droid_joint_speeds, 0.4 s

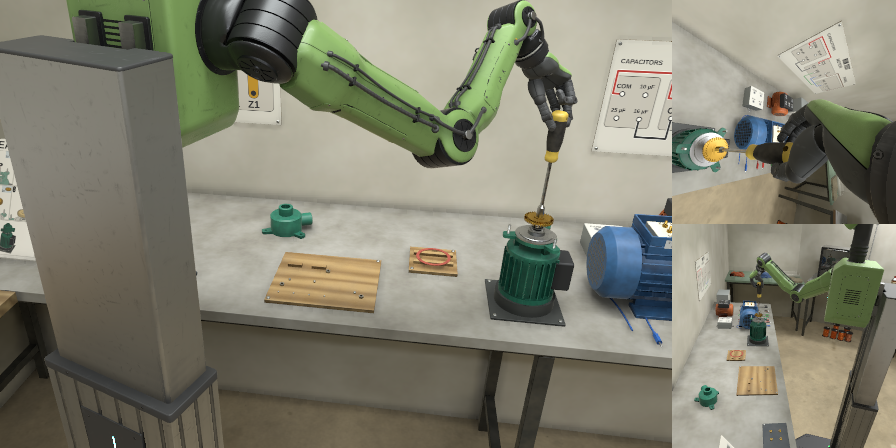R joints 45 33 83 -97 -12, 587 -493 418, -23 -44 -87, 95 -29 -10, 33, tips 15 23 124, 24 71 125, 6 71 125, -10 40 66. Torso joints 916. Base. Camera -617 -619 767, 79 40 -46, 46 -89 2

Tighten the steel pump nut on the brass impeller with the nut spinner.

[-0.18, 0.01, 0.23, 0.16, -0.35, 0.65, 0.000, 0.000, 0.000, 0.000, 0.000, 0.000, 0.000, 0.000, 0.000, 0.000, 0.000, 0.000, 0.000, 0.000, 0.000, 0.000]
